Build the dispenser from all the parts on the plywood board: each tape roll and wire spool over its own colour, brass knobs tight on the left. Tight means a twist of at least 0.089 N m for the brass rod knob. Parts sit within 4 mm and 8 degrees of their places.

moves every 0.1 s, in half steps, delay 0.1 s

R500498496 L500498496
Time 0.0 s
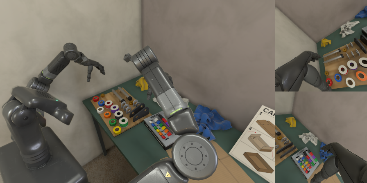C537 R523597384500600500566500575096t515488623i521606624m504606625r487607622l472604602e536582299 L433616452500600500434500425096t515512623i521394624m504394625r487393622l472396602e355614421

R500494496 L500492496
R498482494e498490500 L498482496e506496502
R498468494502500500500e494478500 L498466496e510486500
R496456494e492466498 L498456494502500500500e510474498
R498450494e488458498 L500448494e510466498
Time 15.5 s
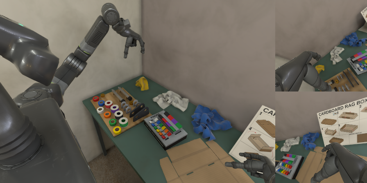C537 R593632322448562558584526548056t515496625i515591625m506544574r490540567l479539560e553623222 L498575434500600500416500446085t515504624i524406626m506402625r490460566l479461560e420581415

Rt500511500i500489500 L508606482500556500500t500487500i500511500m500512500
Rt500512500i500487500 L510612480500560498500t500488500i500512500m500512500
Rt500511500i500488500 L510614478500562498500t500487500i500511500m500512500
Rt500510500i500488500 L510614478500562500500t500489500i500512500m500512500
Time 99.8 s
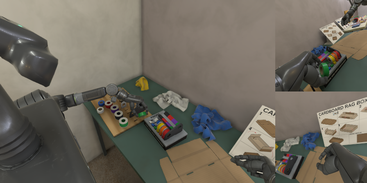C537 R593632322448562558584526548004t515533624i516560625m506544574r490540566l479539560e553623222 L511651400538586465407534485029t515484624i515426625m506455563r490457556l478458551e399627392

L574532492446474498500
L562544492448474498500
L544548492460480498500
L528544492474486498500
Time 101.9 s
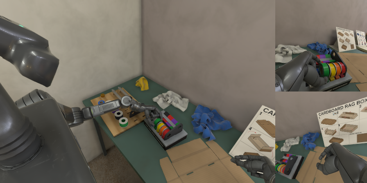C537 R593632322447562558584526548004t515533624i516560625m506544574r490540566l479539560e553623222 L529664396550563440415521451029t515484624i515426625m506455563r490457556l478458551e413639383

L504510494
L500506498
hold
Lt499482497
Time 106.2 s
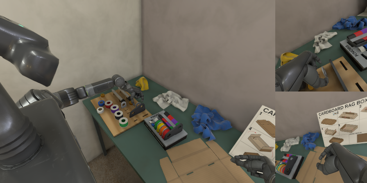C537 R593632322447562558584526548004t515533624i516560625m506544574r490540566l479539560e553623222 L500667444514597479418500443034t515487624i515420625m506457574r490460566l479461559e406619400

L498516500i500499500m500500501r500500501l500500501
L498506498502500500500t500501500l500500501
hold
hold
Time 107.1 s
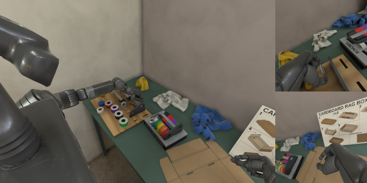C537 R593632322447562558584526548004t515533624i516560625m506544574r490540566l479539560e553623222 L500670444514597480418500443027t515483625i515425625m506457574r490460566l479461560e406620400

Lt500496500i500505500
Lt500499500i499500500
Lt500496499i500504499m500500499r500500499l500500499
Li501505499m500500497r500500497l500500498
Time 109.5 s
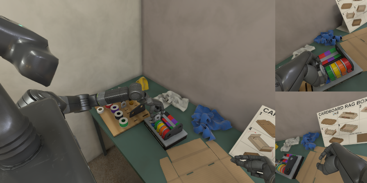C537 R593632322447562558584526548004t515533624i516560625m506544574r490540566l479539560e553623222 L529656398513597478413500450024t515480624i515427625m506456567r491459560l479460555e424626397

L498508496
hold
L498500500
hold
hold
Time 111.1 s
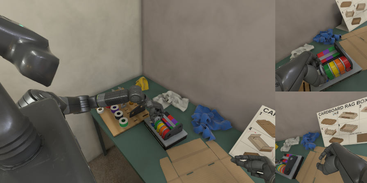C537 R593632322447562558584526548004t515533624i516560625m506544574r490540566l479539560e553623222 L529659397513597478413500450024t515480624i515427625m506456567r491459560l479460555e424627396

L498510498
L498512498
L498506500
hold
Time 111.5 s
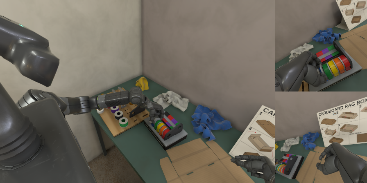C537 R593632322447562558584526548004t515533624i516560625m506544574r490540566l479539560e553623222 L529661397512597478413500450024t515480624i515427625m506456567r491459560l479460555e424628395

hold
L498500500t501496500i500504500l500500499
L498504500t500499500i500501500l500500499
L498506498t500501500i500499500l500500501
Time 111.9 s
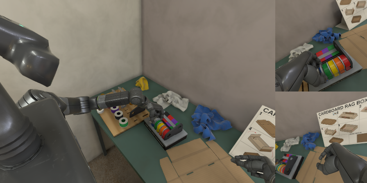C537 R593632322447562558584526548004t515533624i516560625m506544574r490540566l479539560e553623222 L529661397512597478413500450024t515480624i515427625m506456567r491459560l479460554e424628395

Lt500501500i500499500l500500501
Lt500502500i500498500
L496494500t500503500i500498500
L494476504500498500500t500506500i500494500m500500501r500500501
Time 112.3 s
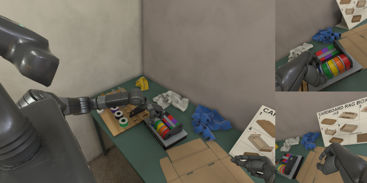C537 R593632322447562558584526548004t515533624i516560625m506544574r490540566l479539560e553623222 L529662397512597478413500450027t515482624i515425625m506456567r491459560l478460555e424628395

L484456510502496502500t500507500i500493500m500500504r500500502l500500502
L454450528510490512500m500500505r499500503
L420458546520484522500m500500505
L394470562524478526500r500500502l500500502
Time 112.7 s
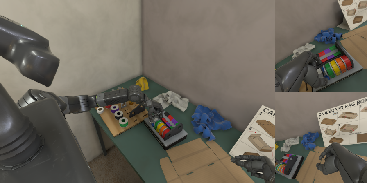C537 R594632322447562558584526548004t515533624i516560625m506544574r490540566l479539560e553623222 L523655400508598483416498446037t515489625i515418625m506457571r490459563l478460557e420624399

L384482566524478528500i500499500m500500502r500500502e434452526
L378490570522480526500
L378494572522480526500
L378496570520482524500r500501501l501501501
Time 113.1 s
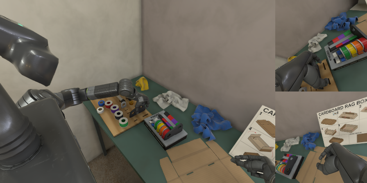C537 R593632322447562558584526548004t515533624i516560625m506544574r490540566l479539560e553623222 L500652414492600499425494434038t515490624i515417625m506457574r490459565l478460559e406614403

L376498570520482524500
L376500570520482524500r500501501
L378504572520482522500
L380512570520482524500
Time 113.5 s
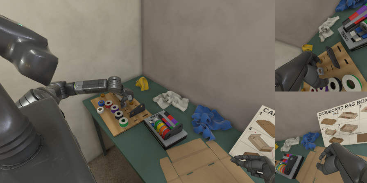C537 R593632322447562558584526548004t515533624i516560625m506544574r490540566l479539560e553623222 L476652429476597511435492424038t515490624i515417625m506457574r490460566l479461560e390603403

L382518570520482524500
L384530568522480524500
L386538568522480526500
L392550564522480526500
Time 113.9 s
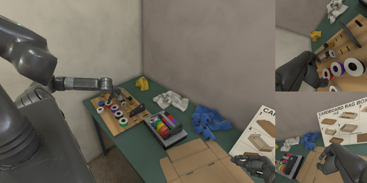C537 R593632322447562558584526548004t515533624i516560625m506544574r490540566l479539560e553623222 L452656443460589519447494415038t515490624i515417625m506457574r490460566l479461560e381593401

L402552558522480524500
L426548542518484520500
L448538528514490514500
L472522516508494508500
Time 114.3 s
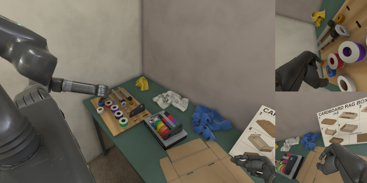C537 R593632322448562558584526548004t515533624i516560625m506544574r490540566l479539560e553623222 L434666454444579524458498409038t515490624i515417625m506457574r490460566l479461560e380595400

L486510508504496506500
L496502502
hold
hold
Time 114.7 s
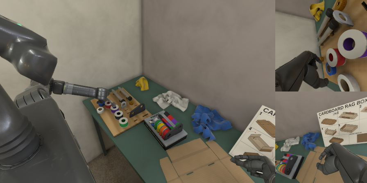C537 R593632322448562558584526548004t515533624i516560625m506544574r490540566l479539560e553623222 L431668456441577525460499408038t515490624i515417625m506457574r490460566l479461560e381597400

hold
hold
L502498498
L504498498
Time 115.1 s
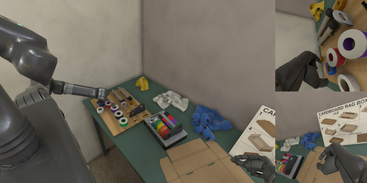C537 R593632322448562558584526548004t515533624i516560625m506544574r490540566l479539560e553623222 L431668456441577525460499408038t515490624i515417625m506457574r490460566l479461560e381597400

hold
hold
hold
L500512498
L500526498502500500500
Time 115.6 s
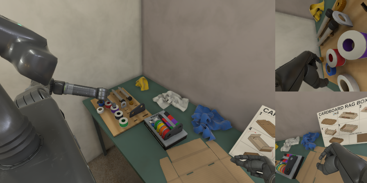C537 R593632322448562558584526548004t515533624i516560625m506544574r490540566l479539560e553623222 L431668456441577525460499408038t515490624i515417625m506457574r490460566l479461560e381598400

L500536498
L500532500e508516500
L498520500
hold
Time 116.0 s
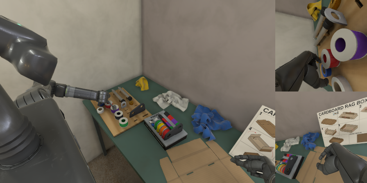C537 R593632322447562558584526548004t515533624i516560625m506544574r490540566l479539560e553623222 L431675456441576526460500408038t515490624i515417625m506457574r490460566l479461560e382601400

L500500498
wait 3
Lt500498500i500503500
Lt500495500i500505500
hold
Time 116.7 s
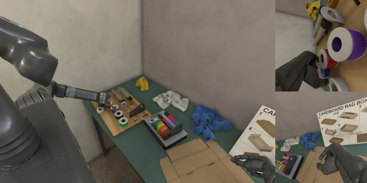C537 R593632322448562558584526548004t515533624i516560625m506544574r490540566l479539560e553623222 L431675456441576526460500408037t515489624i515418625m506457574r490460566l479461560e382601400

Lt500496500i500505500
Lt500496500i500505500
Li500505500
Lt500498500i500503500
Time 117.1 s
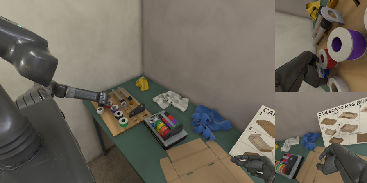C537 R593632322447562558584526548004t515533624i516560625m506544574r490540566l479539560e553623222 L431675456441576526460500408030t515485625i515424626m506457574r490460566l479461560e382601400

Lt501491499i501509499m500500498r500500498l500500498
Lt501484497i502515497m500500497r500500497l501500497
Lt501483497i502517497m500500497r500500497
L500494498t501481497i502519496m500500497r500500497l501499497
L502474498m500500497r500500497
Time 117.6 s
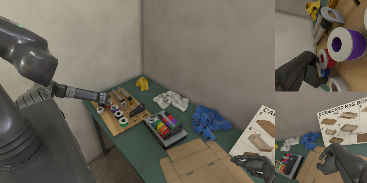C537 R593632322447562558584526548004t515533624i516560625m506544574r490540566l479539560e553623222 L431675456441576526460500408028t515483624i515425625m506457571r490460562l479461556e382601400

L506446496m500500497l500500498
L520412488500500498500m500500497r500500497l500500498
L536390478
L562386464494504492500m500500497r500499497l500499498
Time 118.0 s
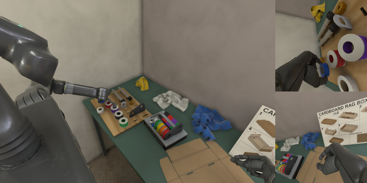C537 R593632322448562558584526548004t515533624i516560625m506544574r490540566l479539560e553623222 L435661454442577526460500408028t515483625i515425625m507456567r490460559l479460554e381595401

L584400452488508484500
L602426442482512476500
L614448436478516470500m500499498r500499499l500499499
L620468432474518466500
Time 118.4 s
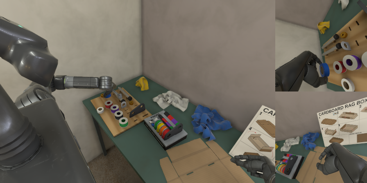C537 R593632322448562558584526548004t515533624i516560625m506544574r490540566l479539560e553623222 L454646443455587521453497412028t515483625i515425625m507456564r490459557l478459552e385596403

L622478430472520462500
L622488432472520460500m500499499r499499499l500499499e546542504
L622492432472520458500e548542502
L622498432470520458500e548544498
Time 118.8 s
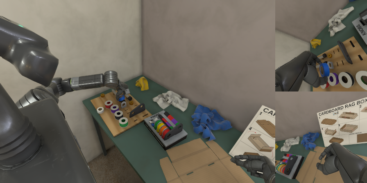C537 R593632322448562558584526548004t515533624i516560625m506544574r490540566l479539560e553623222 L479644429482598508440495420029t515483625i515425625m506455563r490458556l478458551e394605404

L622502432468522456500
L620506434466522454500
L614512438466524452500
L604520444466524450500
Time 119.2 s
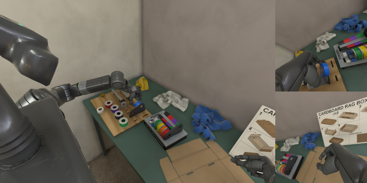C537 R593632322447562558584526548004t515533624i516560625m506544574r490540566l479539560e553623222 L504645415511598486428498431029t515483625i515425625m506455563r490458556l478458551e404615402

L588526452466524450500
L568536462464526450500
L550546472464526450500
L536554482466524452500
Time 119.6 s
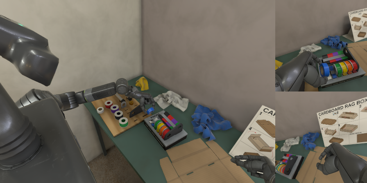C537 R593632322447562558584526548004t515533624i516560625m506544574r490540566l479539560e553623222 L520651406536584459417508444029t515483625i515425625m506455563r490458556l478458551e406624396

L526558488468520454500
L518554492476512466500
L512546492486508478500
L508530490494504488500
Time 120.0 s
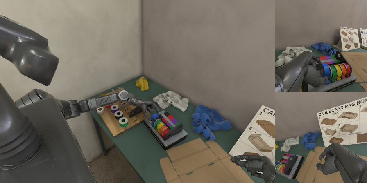C537 R593632322447562558584526548004t515533624i516560625m506544574r490540566l479539560e553623222 L525661404549565442415519450029t514483625i515425625m506455563r490458556l478458551e410633389

L502516494496502494500
L500506496
hold
hold
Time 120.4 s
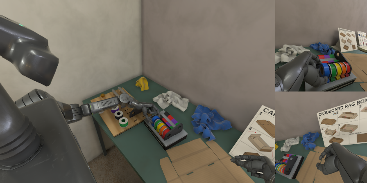C537 R593632322447562558584526548004t515533624i516560625m506544574r490540566l479539560e553623222 L526663403550563440415521451029t514483624i515425625m506455563r490458556l478458551e411635387

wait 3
L496498500
L494498500
hold
hold
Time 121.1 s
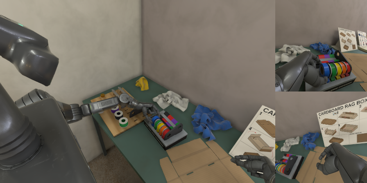C537 R593632322447562558584526548004t515533624i516560625m506544574r490540566l479539560e553623222 L525663403550563440415521451029t514483624i515425625m506455563r490458556l478458551e411635387

hold
L502502494498500498500
L504506490496500496500
L504510490
L500508494
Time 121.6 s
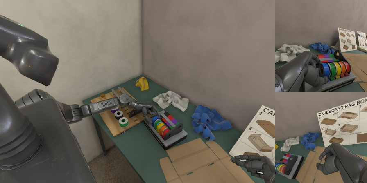C537 R593632322447562558584526548004t515533624i516560625m506544574r490540566l479539560e553623222 L526664402551561439416521450029t514483624i515425625m506455563r490458556l478458551e412636385

hold
hold
hold
Lt501491499i501509499
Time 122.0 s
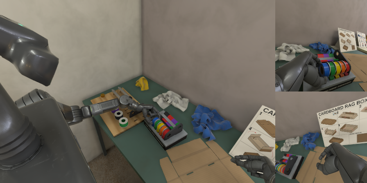C537 R593632322447562558584526548004t515533624i516560625m506544574r490540566l479539560e553623222 L526665401551561439416521450029t515483625i515425625m506455563r490458556l478458551e412637385

L498500500502500498500t500501500i500501500
L498500500502500496500i500499500
L498498498502500496500t500501500i500499500
L498498498t499502500i500498500
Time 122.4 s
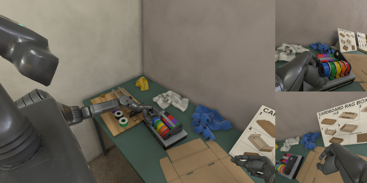C537 R593632322447562558584526548004t515533624i516560625m506544574r490540566l479539560e553623222 L526665401552560440416523451031t515485625i514423626m506455563r490458556l478458551e412637384

L498494500t499503500i500498500
L492480510t500505500i501494500m500501504r500500503l501502502
L482460524502500504500t501503500m500502507r500501504l500501503
L460438542508498514500i501497500m500502507r501503505l501502506
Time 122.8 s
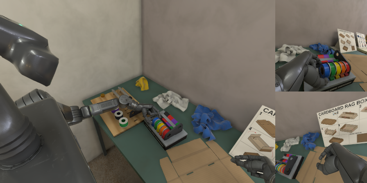C537 R593632322447562558584526548004t515533624i516560625m506544574r490540566l479539560e553623222 L525662403552561440416523451038t515489625i515418626m506456566r490458559l478459553e410636386

L438428556516496524500m500501507r500501506l500501503
L414440570520494530500m500500505
L402462578520494532500r500499503l500500502
L394480584518494534500r500500502
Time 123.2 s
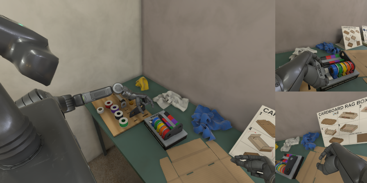C537 R593632322447562558584526548004t515533624i516560625m506544574r490540566l479539560e553623222 L510652417541576450415513450038t515490625i515417626m506457573r490460564l478460556e398621396

L392490588518494532500
L392502588518494532500r500500501l501500502
L396514584520494534500
L404530578520494534500
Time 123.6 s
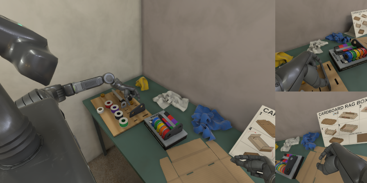C537 R593632322447562558584526548004t515533624i516560625m506544574r490540566l479539560e553623222 L488653434525589462415501447038t515490625i515417626m506457574r490460566l479460559e389608400

L416544570520494532500l500501501
L438548550516496526500
L460538530510498518500
L480524516506498510500
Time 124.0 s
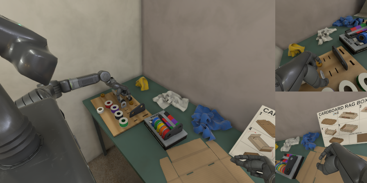C537 R593632322447562558584526548004t515533624i516560625m506544574r490540566l479539560e553623222 L474662446509596472418492444038t515490625i515417626m506457574r490460566l478461560e387605401

L490512506504498506500
hold
hold
L500498498
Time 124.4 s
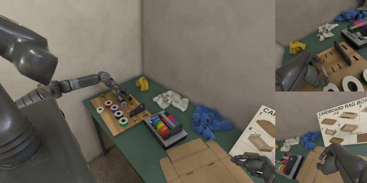C537 R593632322447562558584526548004t515533624i516560625m506544574r490540566l479539560e553623222 L473663447507596474418490443038t515490625i515417626m506457574r490460566l478461560e387605400

hold
hold
hold
hold
L502498498
hold
L502498498
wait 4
Lt500495500i500505500m500500499r500500499l501499498
Lt500498500i500502500m500500501r500501500l501500500
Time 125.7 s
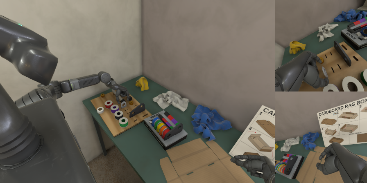C537 R593632322447562558584526548004t515533624i516560625m506544574r490540566l479539560e553623222 L473664447507596474418490443037t515489625i515418626m506457574r490460566l479461560e388606401

Lt500498500i500502500r500501500
Lt500495499i500505499m500500498r500500498l500500499
Lt500499500i499500500m500499500r500499500l500499500
L500504498l500500501
L500516498m500500501l500500501
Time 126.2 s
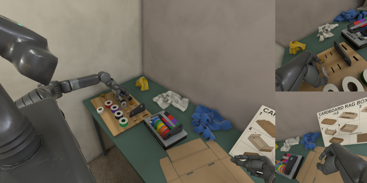C537 R593632322447562558584526548004t515533624i516560625m506544574r490540566l479539560e553623222 L473664447507596474418490443031t515485624i515422625m506456573r490460565l479461559e388606401

L500526498i500499500r500500501
L498528498502500498500
L498522498
L498512498
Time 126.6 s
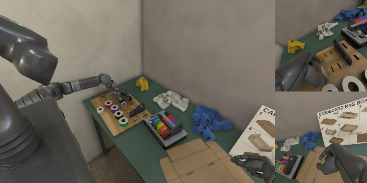C537 R593632322447562558584526548004t515533624i516560625m506544574r490540566l479539560e553623222 L473669447508596474418491443033t515486625i515420626m507456574r490460566l479461560e388608400

hold
hold
hold
Lt499495500i500505500
hold
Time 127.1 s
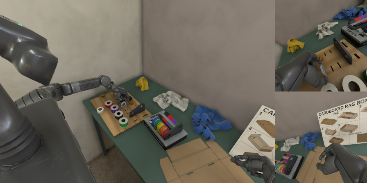C537 R593632322447562558584526548004t515533624i516560625m506544574r490540566l479539560e553623222 L473670447508596474418492443032t515485625i515421626m507456574r490460566l479461560e388608399

Lt500495500i500505500
Lt500495500i500506500
Lt500495500i500506500
Lt500499500i500502500
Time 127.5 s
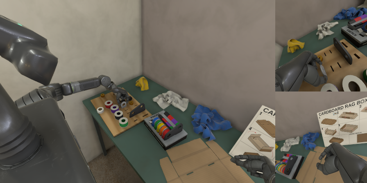C537 R593632322447562558584526548004t515533624i516560625m506544574r490540566l479539560e553623222 L473670447508596474418492443025t515481625i515426626m507457574r490460566l479461560e388608399

Lt501495499i501505499m500500499r500500498l500500499
Lm500500497r500500497l500500497
L500486498t501493499i501507499e498488506
L502466498t500493499m500500497r500500497l501500497
L510436492500502500500m500500497r500500497l501499498
L522412480t500494499m500500497
